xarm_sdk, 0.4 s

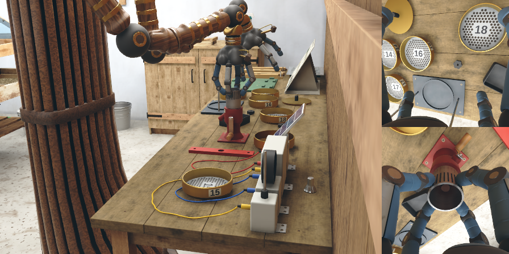R 431 318 192, 0 0 -100, -99 -14 0, 52, tips 0 -36 178, 37 0 178, 0 36 177, -35 0 177. L 415 673 238, 27 34 -90, 81 -58 2, 195, tips 0 110 179, 110 0 179, 0 -110 179, -110 0 179. Camera 1098 -1181 555, -48 83 -29, 87 49 -4
right.set_servo_cartesian([430.9, 317.9, 192.5, 179.8, -0.1, -82.1])
right.set_gripper_position(227)
right.move_thumb(0.0, -36.2, 177.5)
right.move_index(36.6, -0.1, 177.7)
right.move_middle(0.3, 35.6, 177.3)
right.move_ring(-35.2, -0.3, 177.4)
left.set_servo_cartesian([414.7, 672.6, 238.4, 178.6, -25.5, 55.1])
left.set_gripper_position(850)
left.move_thumb(0.0, 109.8, 178.8)
left.move_index(109.8, 0.0, 178.8)
left.move_middle(0.0, -109.8, 178.8)
left.move_ring(-109.8, 0.0, 178.8)

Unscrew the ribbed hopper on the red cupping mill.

right.set_servo_cartesian([430.8, 318.1, 194.6, 179.9, 0.0, -81.8])
right.set_gripper_position(172)
right.move_thumb(0.0, -37.3, 177.5)
right.move_index(37.8, -0.1, 177.7)
right.move_middle(0.3, 36.7, 177.3)
right.move_ring(-36.2, -0.3, 177.4)
left.set_servo_cartesian([414.9, 672.4, 238.5, 178.6, -25.6, 55.1])
